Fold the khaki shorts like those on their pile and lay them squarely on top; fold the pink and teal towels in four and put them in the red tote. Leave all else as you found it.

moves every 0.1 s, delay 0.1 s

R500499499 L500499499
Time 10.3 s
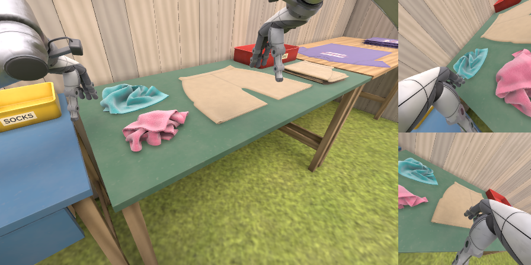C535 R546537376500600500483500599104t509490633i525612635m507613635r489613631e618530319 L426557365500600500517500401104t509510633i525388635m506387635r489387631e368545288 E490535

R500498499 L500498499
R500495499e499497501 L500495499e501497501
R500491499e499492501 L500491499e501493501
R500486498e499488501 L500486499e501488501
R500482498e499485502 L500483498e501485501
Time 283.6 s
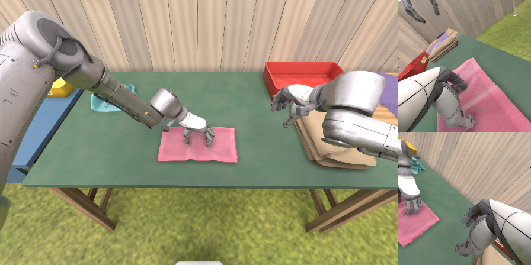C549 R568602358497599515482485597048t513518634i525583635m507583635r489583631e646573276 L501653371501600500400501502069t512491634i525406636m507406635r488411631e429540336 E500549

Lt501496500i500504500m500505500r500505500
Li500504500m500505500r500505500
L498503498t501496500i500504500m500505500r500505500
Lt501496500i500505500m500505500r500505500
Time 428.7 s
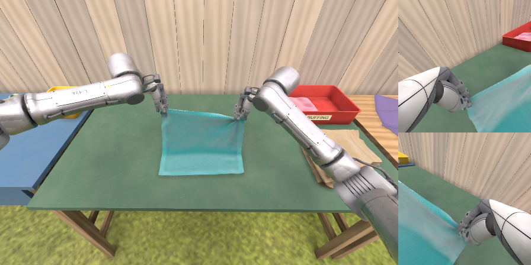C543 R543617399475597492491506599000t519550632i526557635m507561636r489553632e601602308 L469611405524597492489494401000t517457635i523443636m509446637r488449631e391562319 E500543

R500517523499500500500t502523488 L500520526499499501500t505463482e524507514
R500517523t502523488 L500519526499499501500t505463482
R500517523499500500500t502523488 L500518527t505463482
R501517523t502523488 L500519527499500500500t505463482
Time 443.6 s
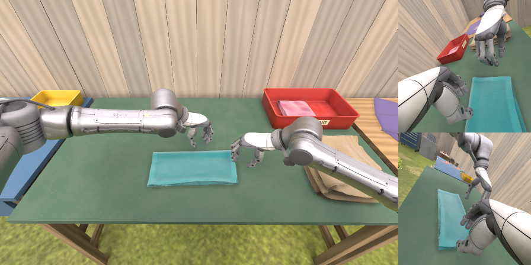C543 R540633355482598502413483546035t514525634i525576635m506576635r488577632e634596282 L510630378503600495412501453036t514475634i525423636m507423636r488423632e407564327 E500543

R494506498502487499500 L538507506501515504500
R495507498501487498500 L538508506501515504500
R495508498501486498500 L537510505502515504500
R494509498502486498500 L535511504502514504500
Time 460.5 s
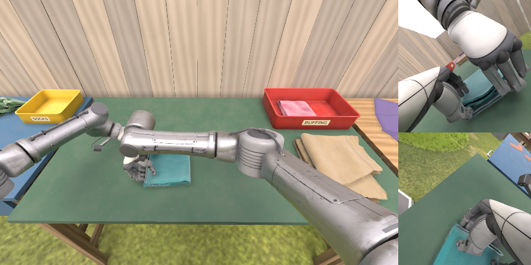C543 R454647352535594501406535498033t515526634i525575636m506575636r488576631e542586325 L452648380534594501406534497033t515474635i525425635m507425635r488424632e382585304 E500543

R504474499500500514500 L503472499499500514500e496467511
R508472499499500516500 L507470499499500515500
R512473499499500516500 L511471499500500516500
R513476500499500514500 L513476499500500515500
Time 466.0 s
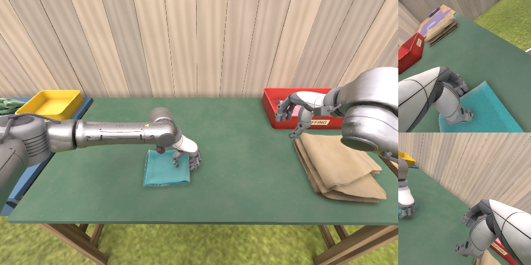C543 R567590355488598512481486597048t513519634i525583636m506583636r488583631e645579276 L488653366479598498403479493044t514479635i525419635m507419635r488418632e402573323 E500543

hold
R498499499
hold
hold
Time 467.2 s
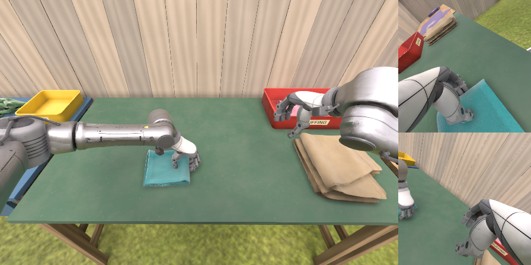C543 R567590355487598512481486597048t513519634i525583636m506583636r488583631e644579276 L487655366479598498403479493044t514479635i525419635m507419635r488418632e402574323 E500543

L498503499
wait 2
L498502499
R499499499
Lt500500501
hold
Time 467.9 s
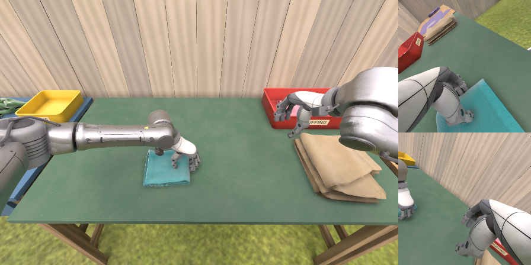C543 R567590355487598512481486597048t513519634i525583636m506583636r488583631e644579276 L487655366479598498402479493044t514480634i525419635m507419635r488418632e401575323 E500543

L498503498
hold
L498502499
Lm500499500
Lt500501500i501499501
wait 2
Lt501496500i500502500m500503500r500504500
L498502498500500501500t501495500i500506500m500505500r500506500
L498502498500500502500t501494500
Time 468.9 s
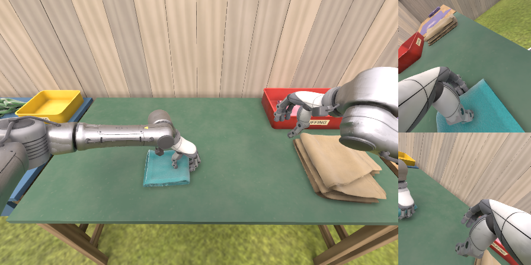C543 R567590355487598512481486597048t513519634i525583636m506583636r488583631e644579276 L487655366479598498403479492041t514478634i525421636m507421635r488421632e401575323 E500543

L497502498500500503500t501494500i500506500m500505500r500506500
L496502498499500503500t501494500i500505500m500505500r500506500
L496501498499500503500t501494500i500505500m500505500r500506500
L496501499500500504500t501494500i500505500m500505500r500506500
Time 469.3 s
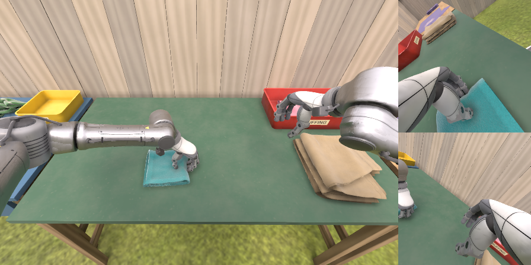C543 R567590355487598512481486597048t513519634i525583636m506583636r488583631e644579276 L486655366476597498403476493032t514475635i525427636m507426635r488427632e402574323 E500543

L497501499500500504500t501493500i500506500m500505500r500506499
L496501498500500504500t501493500i500506500m500505500r500506499
L496501498500500505500t501492500i500506500m500506500r500506500
L496501498499500506500t501497499i500507500m500506500r500505500
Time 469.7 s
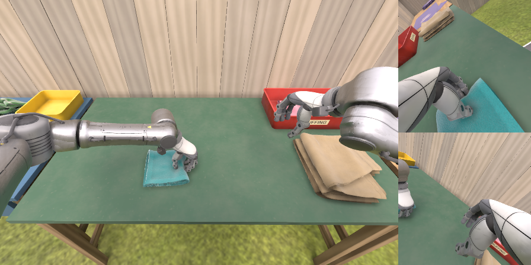C543 R567590355487598512481486597048t513519634i525583636m506583636r488583631e644579276 L485655366470595498405470493024t515471635i525432636m507430636r489434631e404573325 E500543

L496502499499500506500i500507500m500506500r500505500
L497501499499500507500i499508499m500506499r500506499
L497501499500500508500i499508499m500507499r500506500
L497501499500500508500i499508499m500506499r500506500
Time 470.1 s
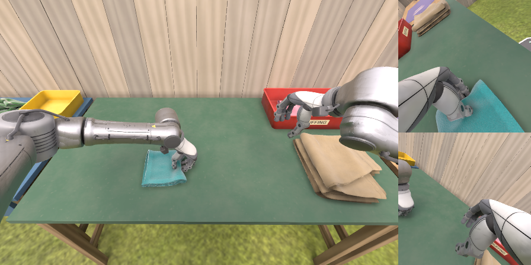C543 R567590355488598512481486597048t513519634i525583636m506583636r488583631e644579276 L483656365460592496409460493018t515473635i525440636m507437636r488441632e408571327 E500543

L497501499500500507500i500507499m500506499r500506500
L497501498i500507498m500506499r500507499
L498500498500500502500m500506499
L498500499m500506500
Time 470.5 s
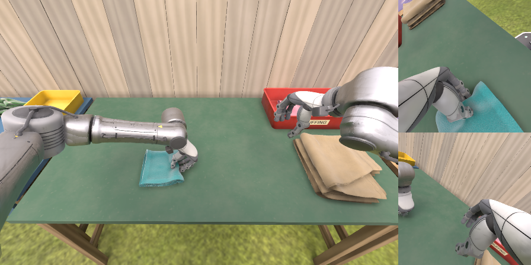C543 R566590355487598512481486597048t513519634i525583636m506583636r488583631e644579276 L482656365454589496412454493016t514476635i526446635m507442636r488447632e410570328 E500543

Lm500506499
L498501499t502487498m499502499
Lt503473494i497509497m499506497
Lt505462488i495515494m499509495
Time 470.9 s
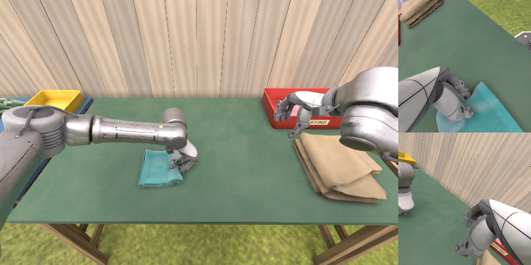C543 R566590355487598512481486597048t513519634i525583636m506583636r488583631e644579276 L482656365453588496412453493014t514475635i526446636m507444636r488448632e411571328 E500543

Lt505458485i495518492m499511494
Lt505459485i496519491m499512494
Lt505460485i499519491
Lt505460484m499512494
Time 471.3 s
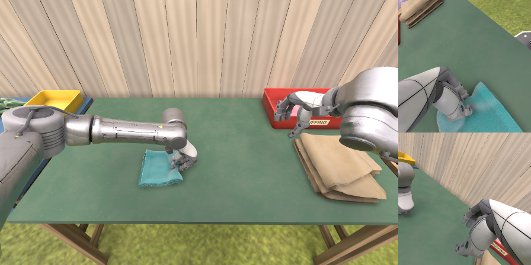C543 R567590355487598512481486597048t513519634i525583636m506583636r488583631e644579276 L482656365453588496412453493009t515472635i524448635m507445636r488447632e411571328 E500543

Lt505459484m499513494
Lt505459484
Lt505459484
Lt505458484m497513493
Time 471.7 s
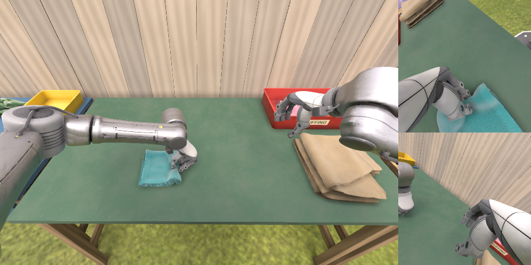C543 R567590355487598512481486597048t513519634i525583636m506583636r488583631e644579276 L482656365453588496412453493009t515472635i526448635m509445636r488447632e411571328 E500543

L499498499t505458484m497513494
L497494499500500498500t505458484
L496489498500500496500t505458484
L493482498500500494500t505459484
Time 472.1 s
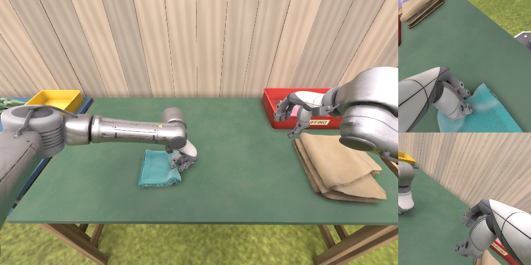C543 R566590355487598512481486597048t513519634i525583636m506583636r488583631e644579276 L481654365455589496411455493008t515471635i526448635m508445637r488447632e408569327 E500543

L490475498500500493500t505459484
L486469498501500491500t505459484m497514493
L484466499501499490500t505459484
L481465500500498490500t505459484
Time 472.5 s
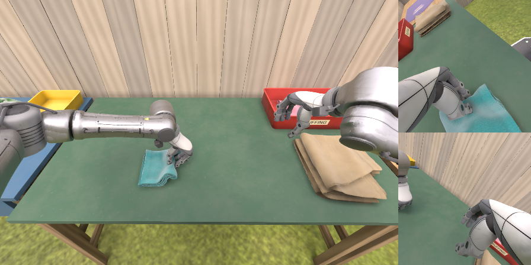C543 R567590355487598512481486597048t513519634i525583636m506583636r488583631e644579276 L477642365467594498406467492008t515470635i526447635m507444637r488447632e397564323 E500543

L479466500500497491500t505459484
L478466500501497491500t505460484
L478466501501497491500t505460484e474483483
L479467502501497490500t505460484e475484482
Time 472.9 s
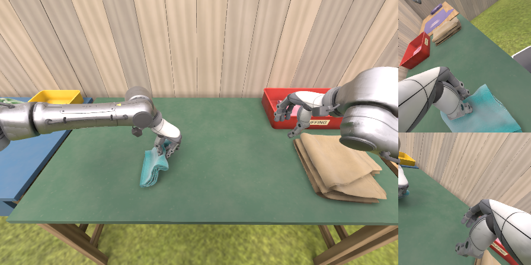C543 R567590355487598512481486597048t513519634i525583636m506583636r488583631e645579276 L469628366480598498403480487008t515469635i526446636m507444638r488447632e384557315 E500543

L481467502500496491500t505460484e480486484
L482467504500495493500t505460484e482487485
L484465507501494494500t505460484e488484489
L485466509501494495500t505460484
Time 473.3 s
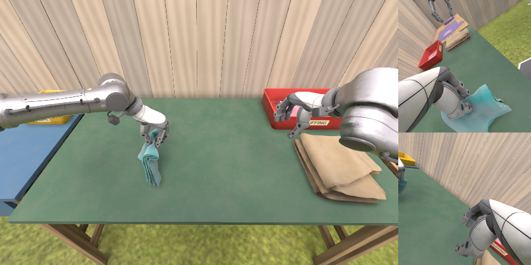C543 R567590355487598512481486597048t513519634i525583636m506583636r488583631e645579277 L463616368490600498402490482008t515469635i527446636m507443638r488447632e376550309 E500543

L486465512501494495500t505460484
L487467514501494495500t505461484
L488466517501494496500t505461484
L490469518501494497500t505461484
